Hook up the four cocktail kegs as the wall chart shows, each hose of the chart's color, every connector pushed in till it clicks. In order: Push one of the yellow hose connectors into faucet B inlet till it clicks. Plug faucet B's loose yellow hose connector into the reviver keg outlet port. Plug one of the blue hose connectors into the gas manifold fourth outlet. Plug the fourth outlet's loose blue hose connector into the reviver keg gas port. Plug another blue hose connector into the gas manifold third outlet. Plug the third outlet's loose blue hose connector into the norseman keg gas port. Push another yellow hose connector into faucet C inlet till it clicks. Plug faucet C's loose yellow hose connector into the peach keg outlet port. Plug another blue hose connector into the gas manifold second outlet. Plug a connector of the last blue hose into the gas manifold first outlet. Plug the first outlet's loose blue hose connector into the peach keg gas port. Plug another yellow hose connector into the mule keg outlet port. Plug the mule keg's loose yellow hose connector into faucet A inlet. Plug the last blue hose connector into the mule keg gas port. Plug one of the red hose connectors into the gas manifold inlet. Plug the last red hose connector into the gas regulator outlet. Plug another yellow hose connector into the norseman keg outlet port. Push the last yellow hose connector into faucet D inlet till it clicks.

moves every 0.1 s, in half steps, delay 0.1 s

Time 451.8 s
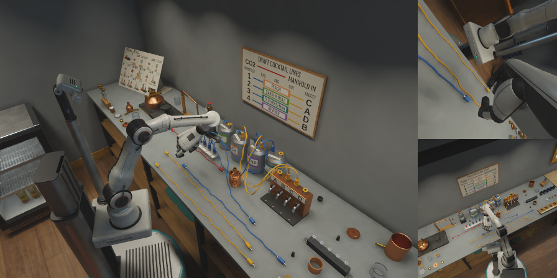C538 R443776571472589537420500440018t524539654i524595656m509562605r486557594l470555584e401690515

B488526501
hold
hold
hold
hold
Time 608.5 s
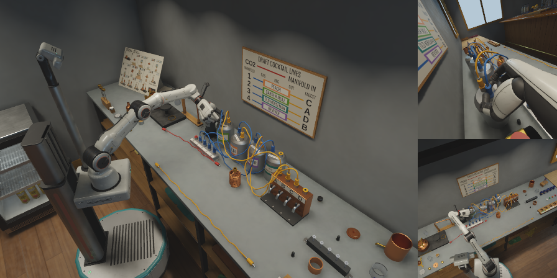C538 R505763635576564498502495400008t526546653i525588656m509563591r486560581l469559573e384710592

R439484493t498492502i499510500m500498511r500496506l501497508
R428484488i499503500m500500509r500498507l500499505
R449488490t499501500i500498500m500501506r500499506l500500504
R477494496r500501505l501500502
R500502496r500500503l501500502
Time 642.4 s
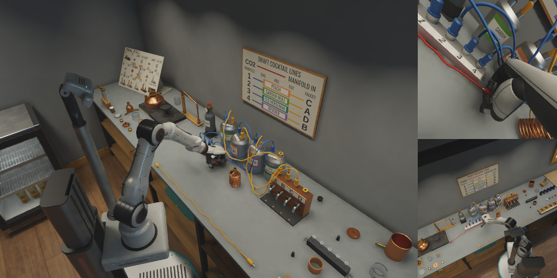C538 R493811575516598490576495565002t524548654i526582656m509562597r486557588l470557578e425678490

Rm500500496r500501496l500501497
Rm500500496r500501496l500501497
Rm500501496r500501496l500501497
hold
Rm500502498r499502498l500501498
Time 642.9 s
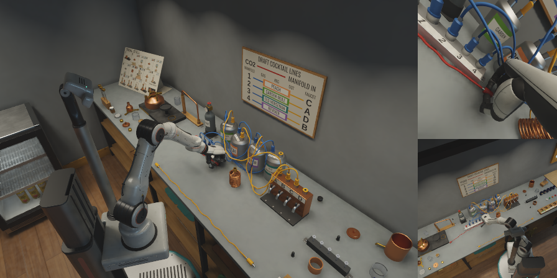C538 R493811575516598490576495565003t524548654i526582656m509562591r486558581l469559573e425678490

hold
R491496491
R477488476m500500499r500502499
R467484461
R466486447500504500500
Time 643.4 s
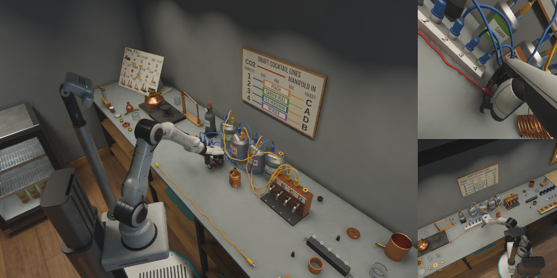C538 R489810571516598490576494565004t524548654i526582656m509564589r486561579l469560572e423675486

R469492437500510500500
R470494427500514502500
R469496421498516502500
R468498413498518500500
R473502419498518500500
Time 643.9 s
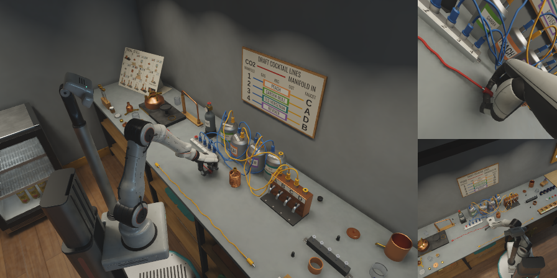C538 R480808551514598489583494555003t524548654i526582656m509564589r486561579l469560572e416667475

R475502424498516502500
R477504434498514502500
R482506448498510500500
R486510461
R489514471
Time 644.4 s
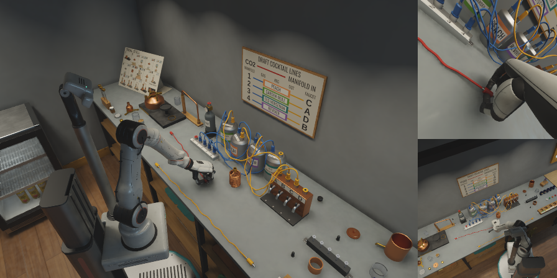C538 R475809536513598487588494546003t524548654i526582656m509564589r486561579l469560572e412664468

R492512481
hold
hold
hold
hold
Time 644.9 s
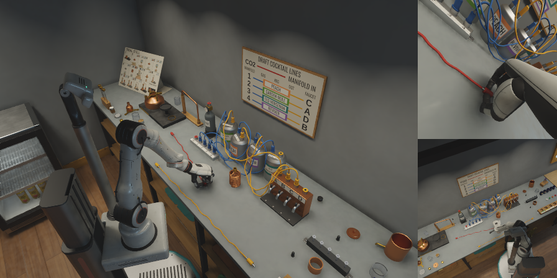C538 R474811533513598487589495546003t524548654i526582656m509564589r486561579l469560572e412664468

R500500498
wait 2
Rt501506498i501494498
Rt500499500i500499500
Ri500501500
Rt500499500i500502500
